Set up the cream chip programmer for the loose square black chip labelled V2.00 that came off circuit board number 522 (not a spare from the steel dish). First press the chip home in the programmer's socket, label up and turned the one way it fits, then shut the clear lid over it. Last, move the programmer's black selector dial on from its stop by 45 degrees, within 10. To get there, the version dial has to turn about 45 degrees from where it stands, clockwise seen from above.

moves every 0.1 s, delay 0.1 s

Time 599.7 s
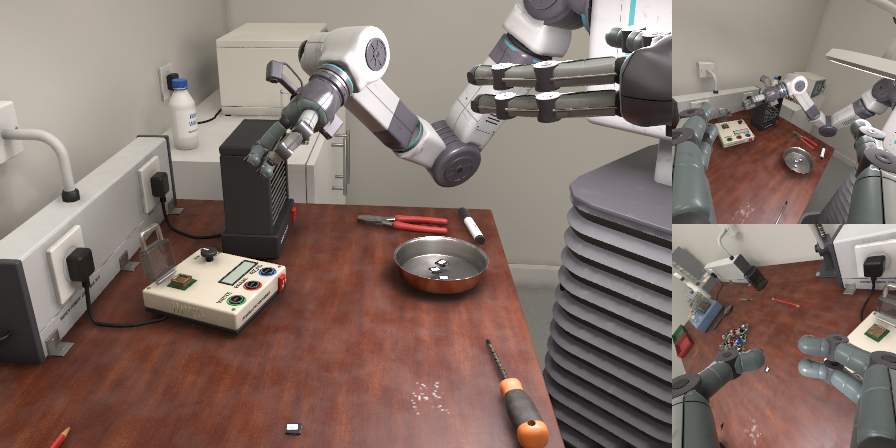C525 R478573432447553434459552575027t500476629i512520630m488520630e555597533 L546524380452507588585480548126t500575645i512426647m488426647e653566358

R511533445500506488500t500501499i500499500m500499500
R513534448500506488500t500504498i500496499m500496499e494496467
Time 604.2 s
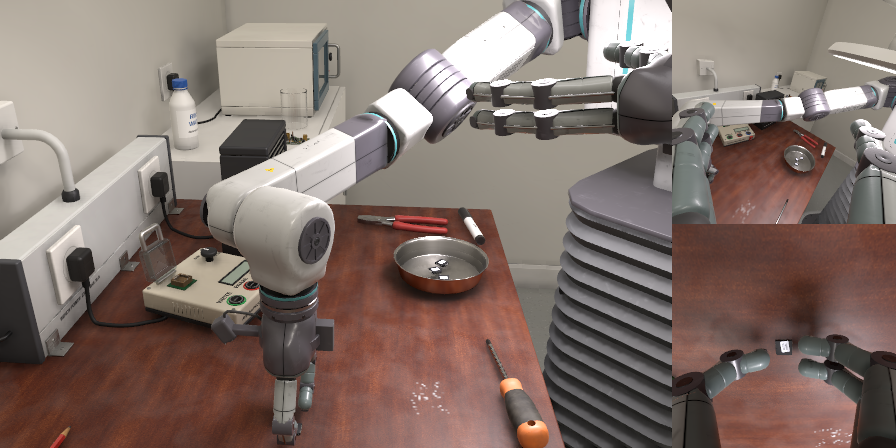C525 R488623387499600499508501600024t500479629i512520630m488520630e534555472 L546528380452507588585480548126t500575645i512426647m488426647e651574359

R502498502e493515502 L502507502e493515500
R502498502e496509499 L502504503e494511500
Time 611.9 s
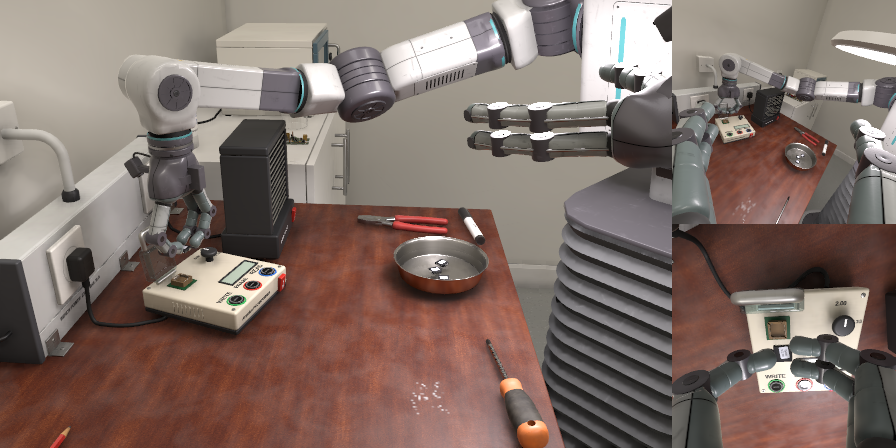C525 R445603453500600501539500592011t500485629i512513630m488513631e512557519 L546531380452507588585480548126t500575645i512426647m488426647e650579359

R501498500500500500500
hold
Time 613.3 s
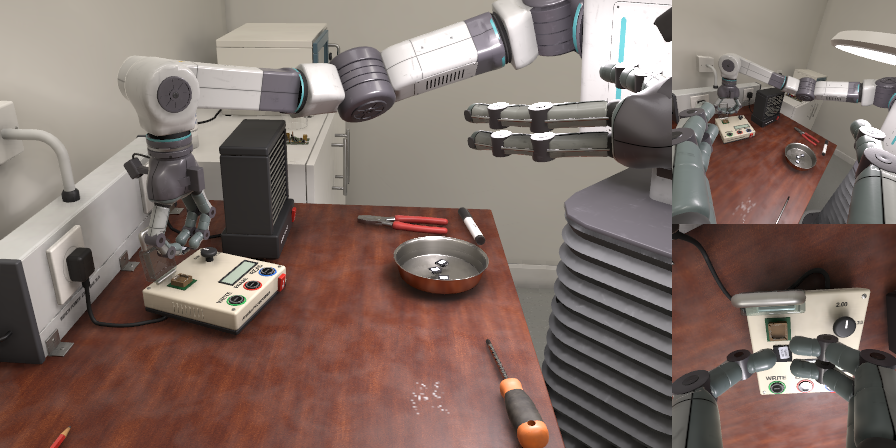C525 R444605452500600501539500592011t500484629i512513630m488513630e512557518 L546531380452507588585480548126t500575645i512426647m488426647e650579359

R499520497500501500500
R500518499
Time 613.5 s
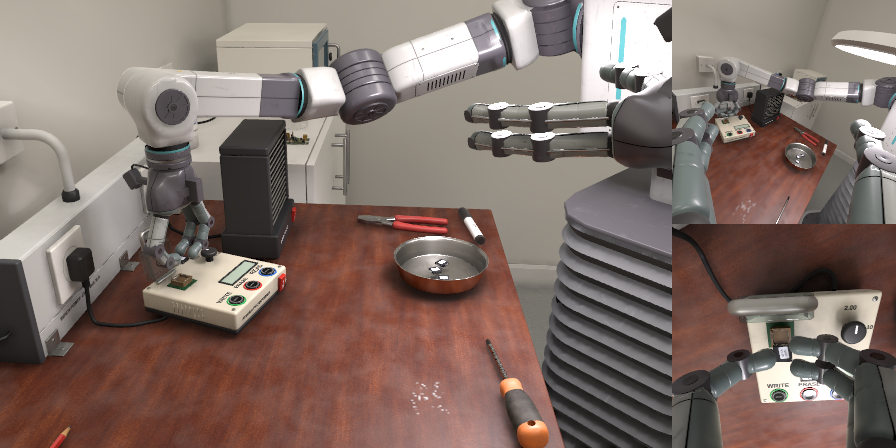C525 R444611451500600501540499592011t500484629i512513630m488513630e512558516 L546531380452507588585480548126t500575645i512426647m488426647e650579359

R501511500
R501506501
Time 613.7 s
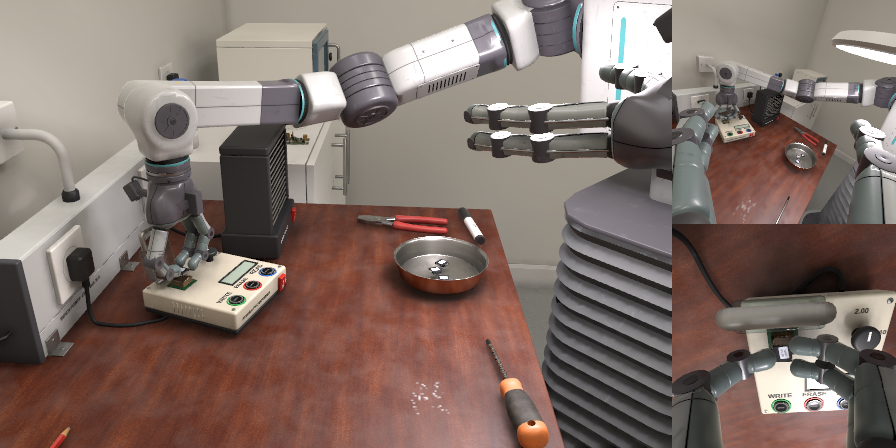C525 R444613451500600501540499592011t500484629i512513630m488513630e513559516 L546531380452507588585480548126t500575645i512426647m488426647e650579359

R501503501
R501502501
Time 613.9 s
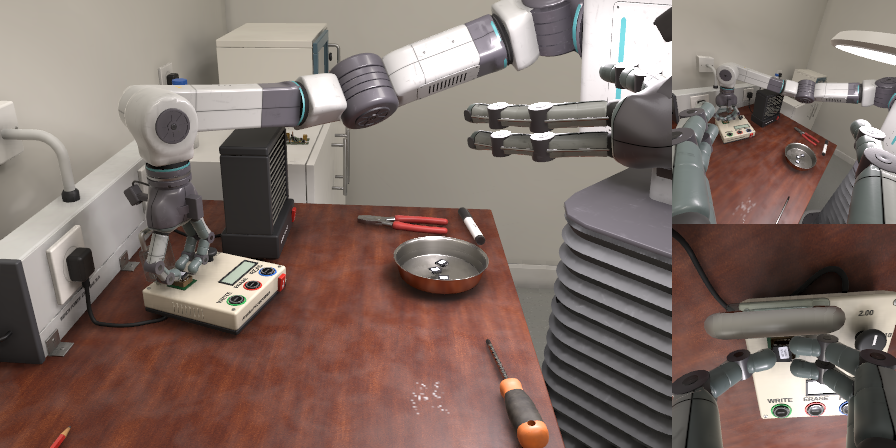C525 R443614451500600501540499592011t500484629i512513630m488513630e513559516 L546531380452507588585480548126t500575645i512426647m488426647e650579359

hold
R501499501
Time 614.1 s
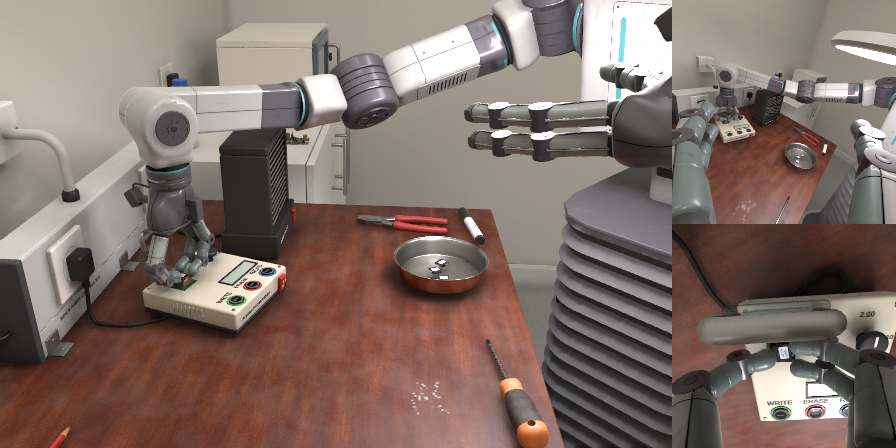C525 R443614451500600501540499592011t500484629i512513630m488513630e513559516 L546531380452507588585480548126t500575645i512426647m488426647e650579359

R500499501
hold
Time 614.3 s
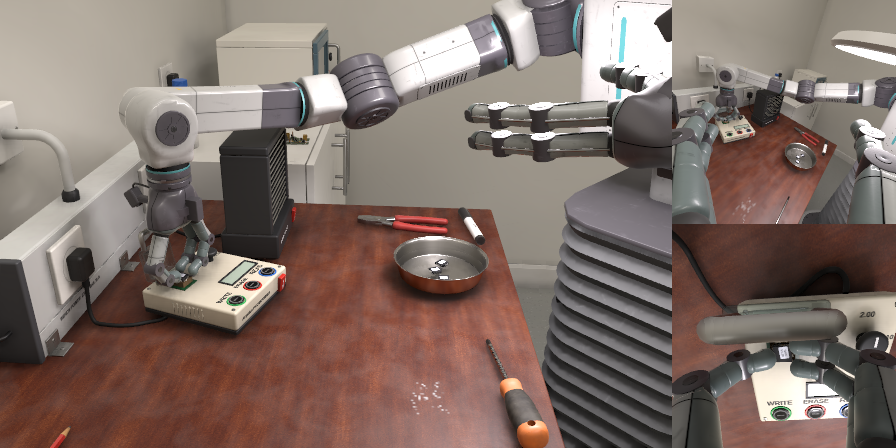C525 R443614451500600501540499592011t500484629i512513630m488513630e513559516 L546531380452507588585480548126t500575645i512426647m488426647e650579359

R501499501
hold
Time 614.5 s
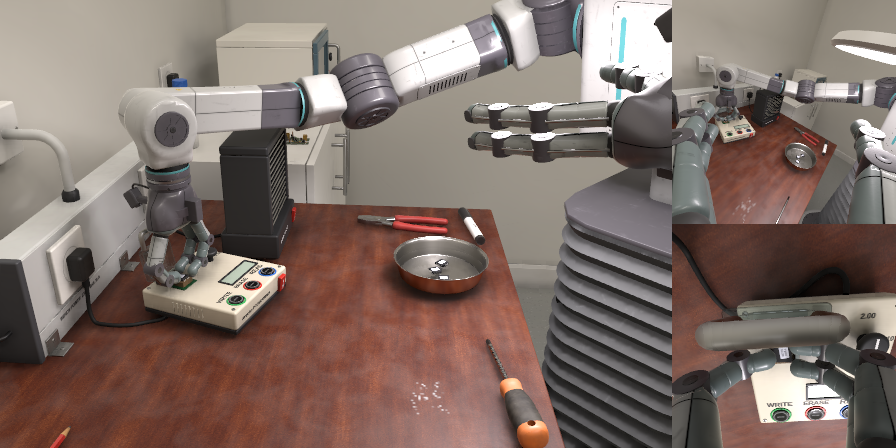C525 R443614451500600501540499592011t500484629i512513630m488513630e513559516 L546531380452507588585480548126t500575645i512426647m488426647e650579359

R501498500
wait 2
R501499500
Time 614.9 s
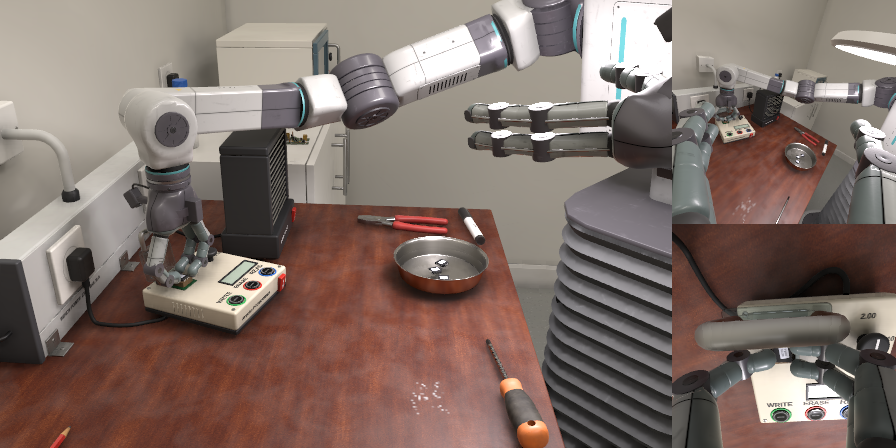C525 R443614451500600501540499592011t500484629i512513630m488513630e513559516 L546531380452507588585480548126t500575645i512426647m488426647e650579359

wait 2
R501498500t500503499i500497499m500497498
R501497500t500501500i500499500m500499500
Rt500499500i500501500m500501500
Rt500498500m500501500
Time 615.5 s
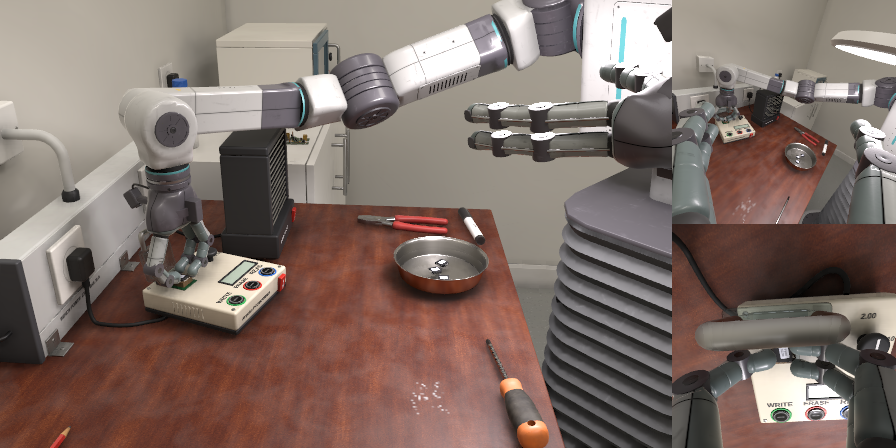C525 R443614451500600501540499592011t500485629i512513631m488513631e513559516 L546531380452507588585480548126t500575645i512426647m488426647e649579359

R501494501t500497500i500503500m500502500
R502490501t500498500m500502500
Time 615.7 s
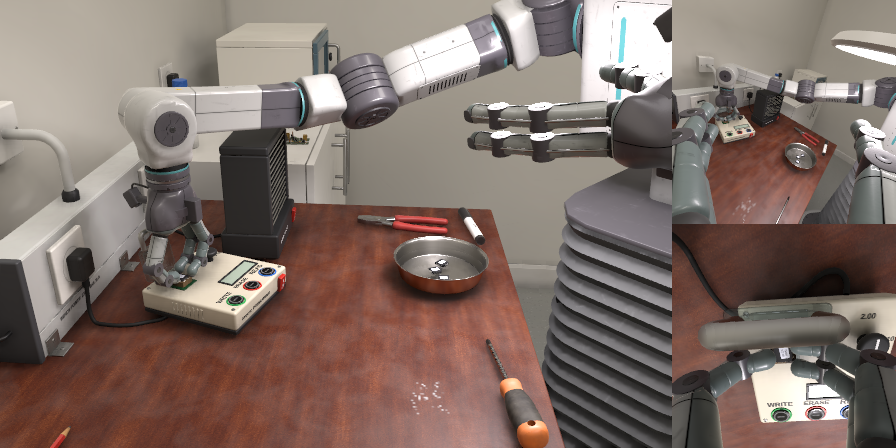C525 R443614451500600501540499592013t500483629i512513630m488513630e513559516 L546531380452507588585480548126t500575645i512426647m488426647e649579359

R503485500m500503500e500498496
R504482499m500502500
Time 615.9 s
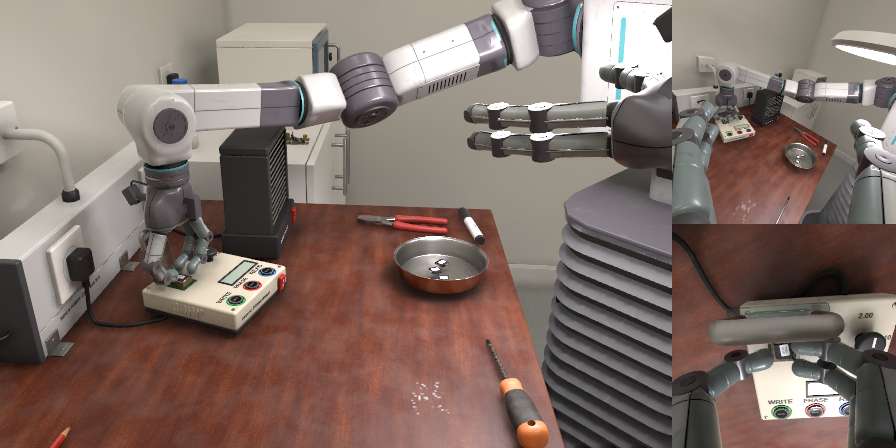C525 R443611451500600500540500592016t500482629i512515631m488515630e512559516 L546531380452507588585480548126t500575645i512426647m488426647e650579359

R504487500i500501500
hold
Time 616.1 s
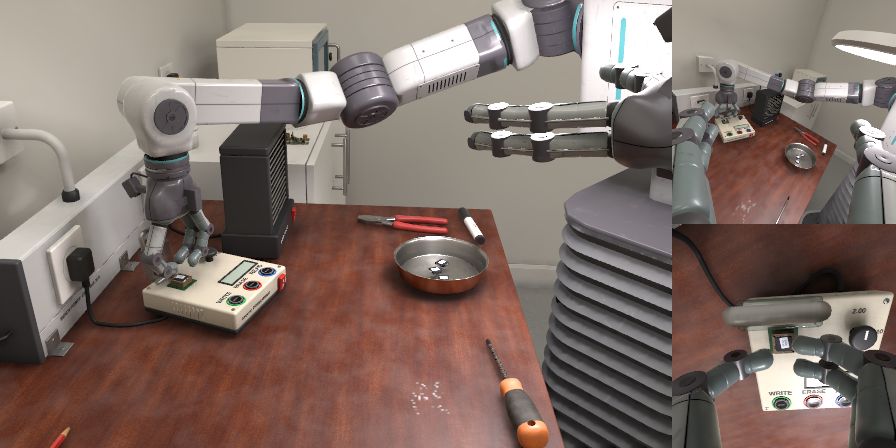C525 R444608451500600500540500592017t500482629i512516631m488516630e512558516 L546531380452507588585480548126t500575645i512426647m488426647e649579359

hold
hold
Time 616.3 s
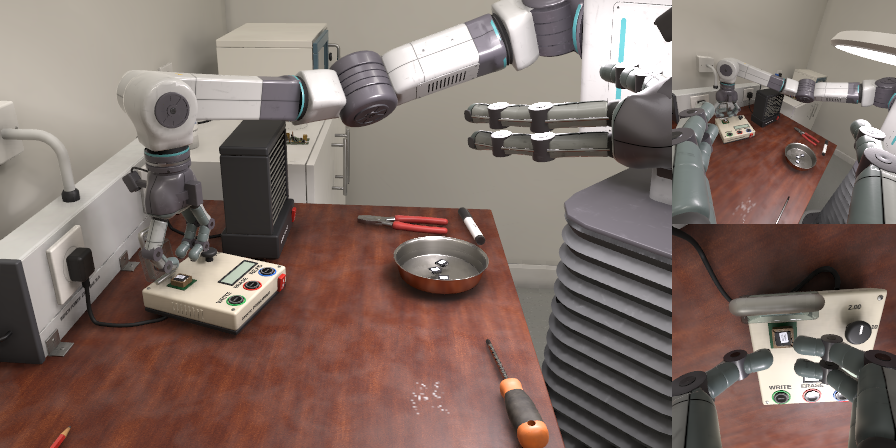C525 R444608451500600501540499592018t500482629i512516631m488516631e512558516 L546531380452507588585480548126t500575645i512426647m488426647e649579359

hold
R502504506
R504510511
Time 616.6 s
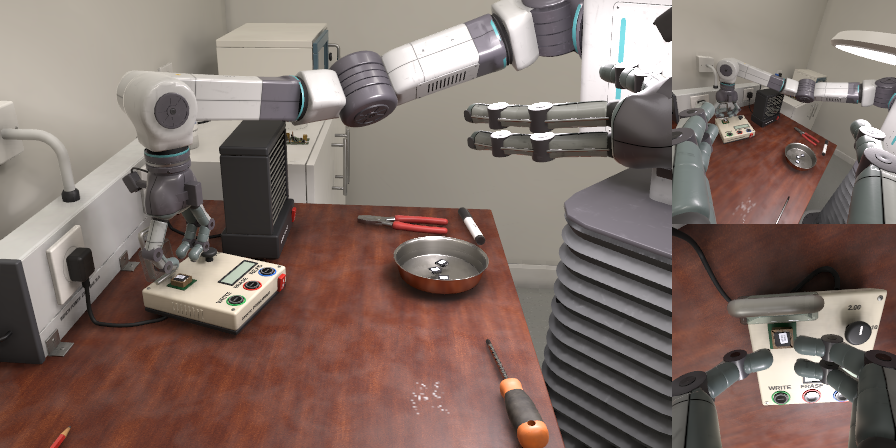C525 R444609452500600501540499592018t500482629i512516631m488516631e512559517 L546531380452507588585480548126t500575645i512426647m488426647e649579359

R504513512
R503511507499500500500
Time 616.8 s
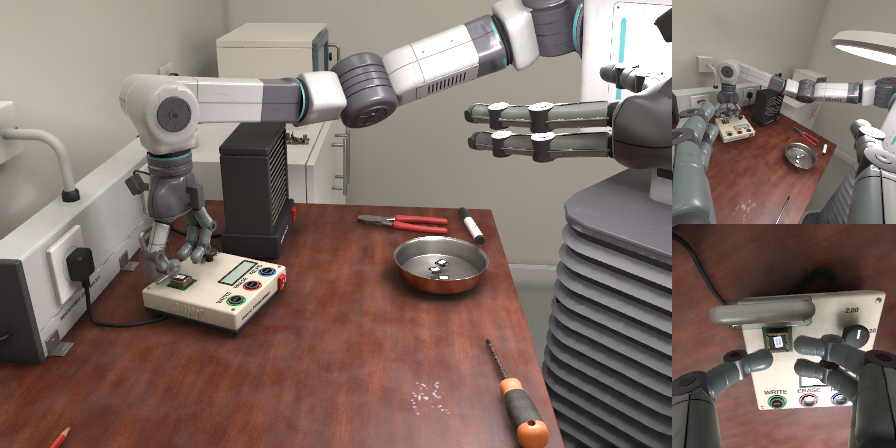C525 R444611454500600501540499592018t500482629i512516631m488516631e513561520 L546531380452507588585480548126t500575645i512426647m488426647e649579359

R502510503
R502508501
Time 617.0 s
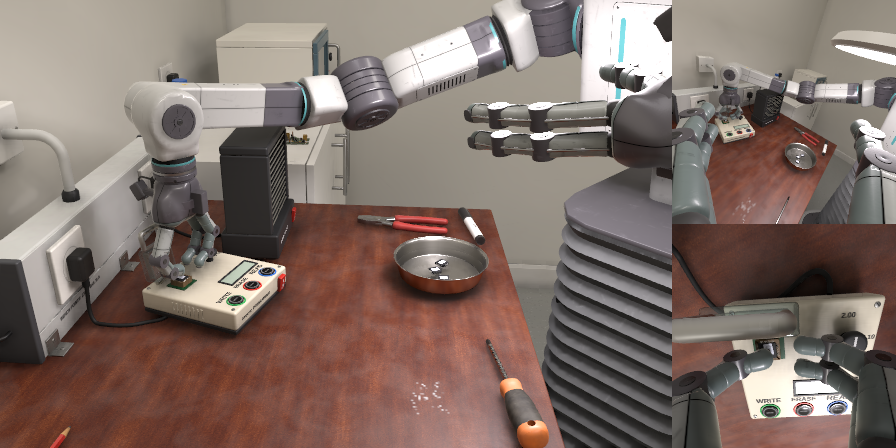C525 R445614455500600500540500592017t500482629i512516631m488516631e513562520 L546531380452507588585480548126t500575645i512426647m488426647e649579359

R502508501t500500501
R502510502
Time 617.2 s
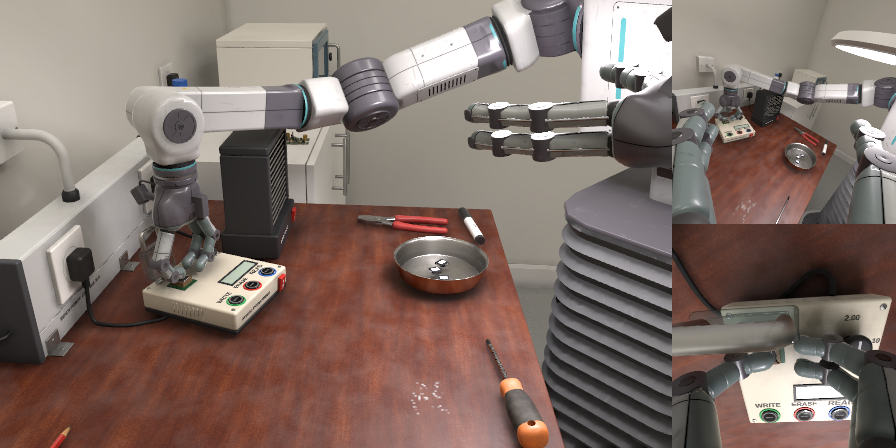C525 R445615455500600499540501592016t500483627i512516631m488516631e513562521 L546531380452507588585481548126t500575645i512426647m488426647e649579359

R502512502
R502513502t500498504
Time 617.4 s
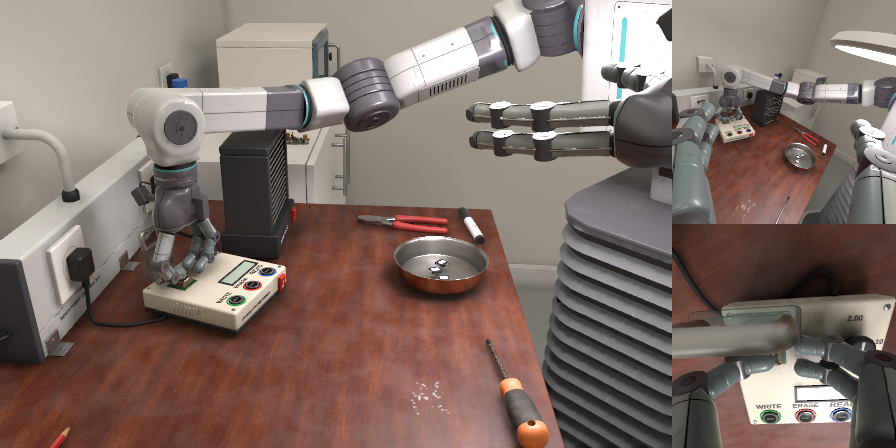C525 R444615454499600499540501592016t500484627i512516631m488516631e513562520 L546531380452507588585481548126t500575645i512426647m488426647e649579359

hold
Rt500497506
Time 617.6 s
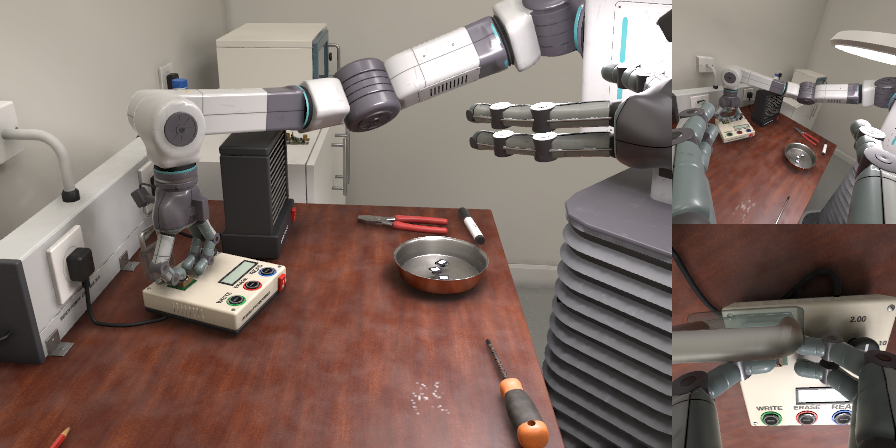C525 R444616454499600498540502592015t500485625i512516631m488516631e513562520 L546531380452507588585480548126t500575645i512426647m488426647e649579359

R503504504t500496507
R503495503t500495508
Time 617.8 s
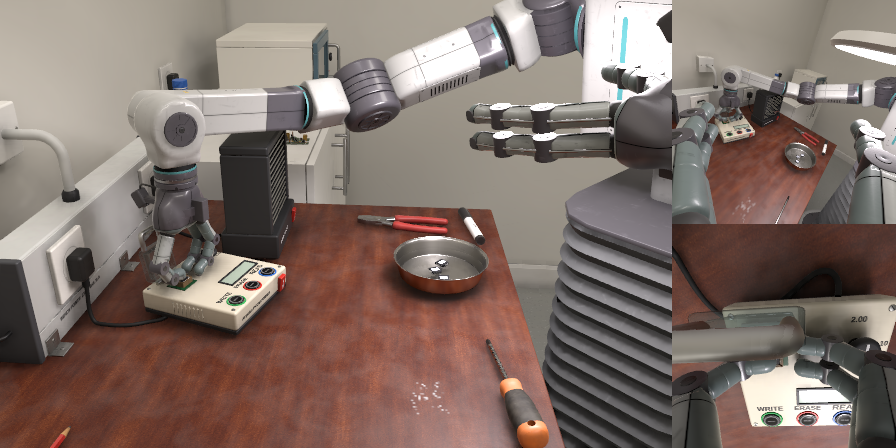C525 R444616454499600498540502592014t500485625i512516631m488516631e513562520 L546531380452507588585480548126t500575645i512426647m488426647e649579359

R502483501t500495508
R502472497
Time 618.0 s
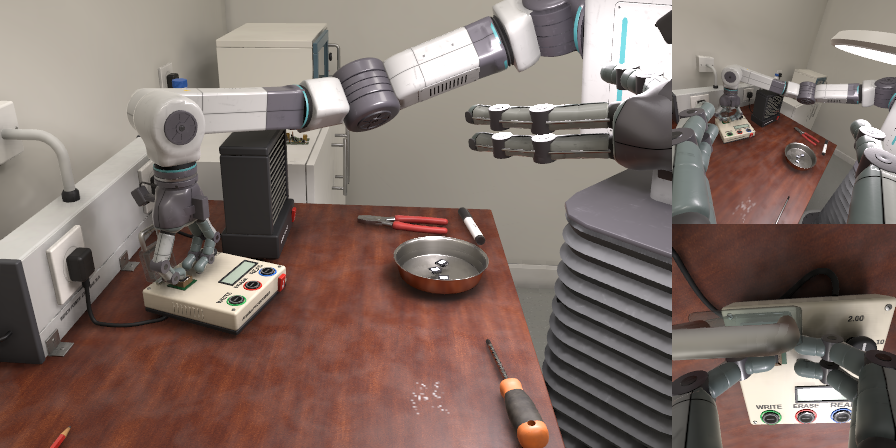C525 R445614455500600499540501592017t500483630i512516631m488516631e513561520 L546531380452507588585480548126t500575645i512426647m488426647e649579359

R502467494t500499500
R503472493t500502497
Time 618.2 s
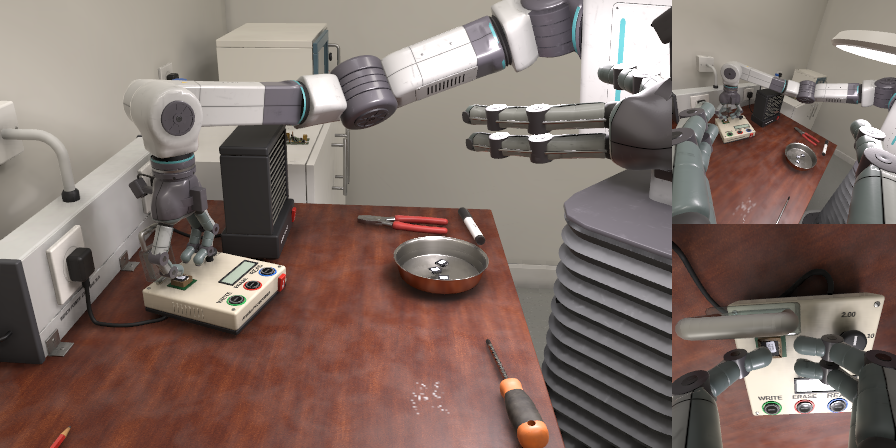C525 R445606453500600500540500592019t500480633i512516631m488516631e512559520 L546531380452507588585480548126t500575645i512426647m488426647e649579359

R502483495t500502496
hold
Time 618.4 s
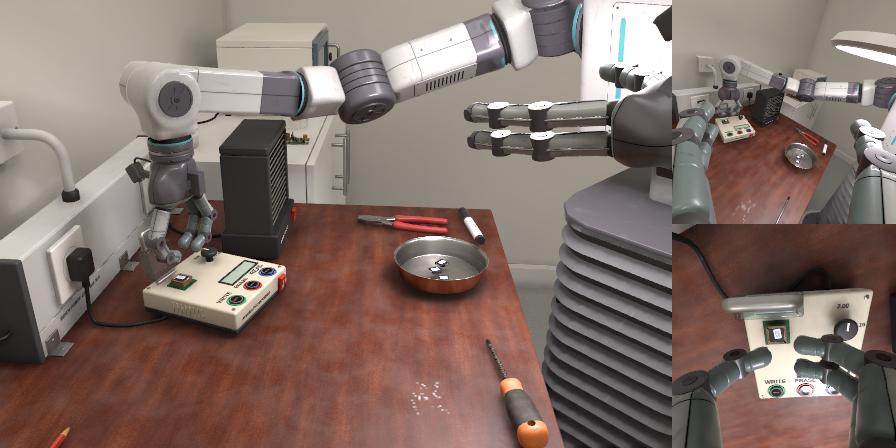C525 R445603452500600500540500592018t500481631i512516631m488516631e512557518 L546531380452507588585480548126t500575645i512426647m488426647e649579359

hold
hold
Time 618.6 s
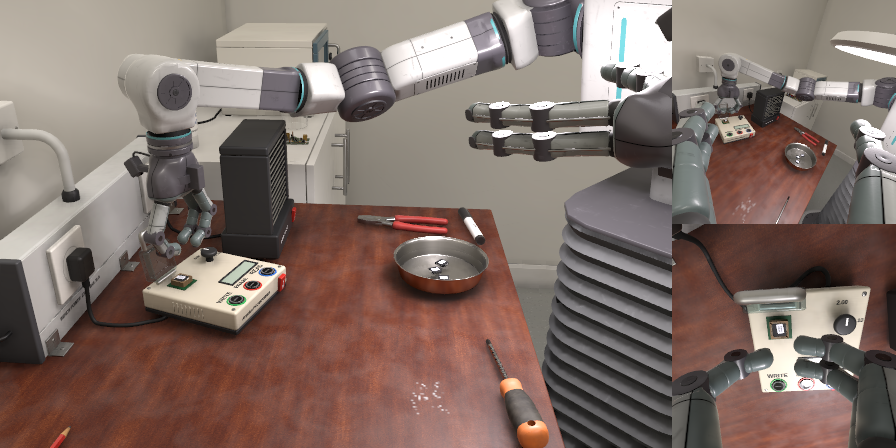C525 R445603452500600500540500592017t500482630i512516631m488516631e512557518 L546531380452507588585480548126t500575645i512426647m488426647e649579359

hold
hold
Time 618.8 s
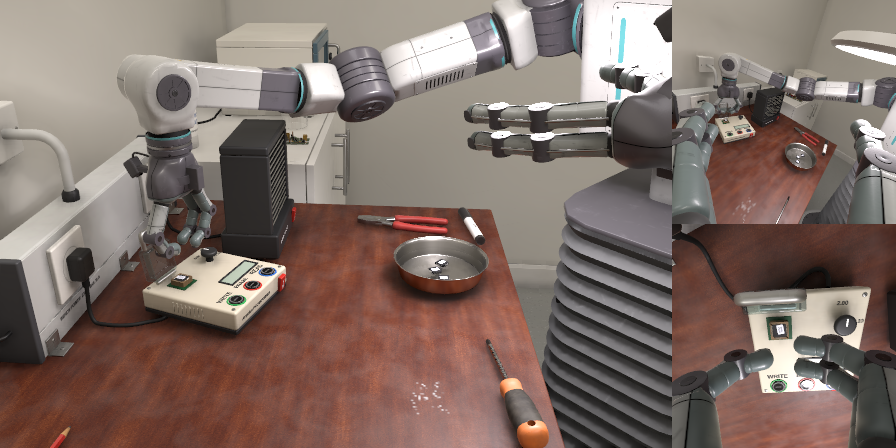C525 R445603452500600500540500592017t500482629i512516631m488516631e512557518 L546531380452507588585480548126t500575645i512426647m488426647e649579359

Rt500498502i500502502m500502502
Rt500487511i500514511m500514511
Rt500468518i500535518m500535518
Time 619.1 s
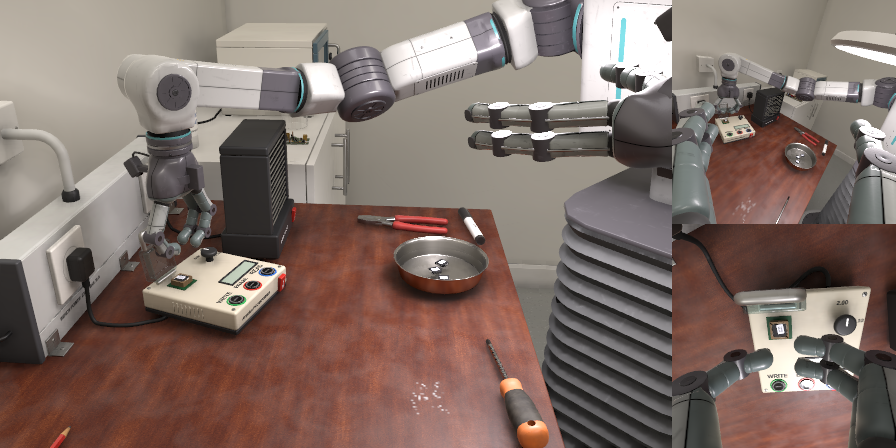C525 R445603452500600500540500592024t500479633i512520634m488519634e512557518 L546531380452507588585480548126t500575645i512426647m488426647e649579359

Rt500453514i500545514m500545514
Rt500458506i500540506m500540506
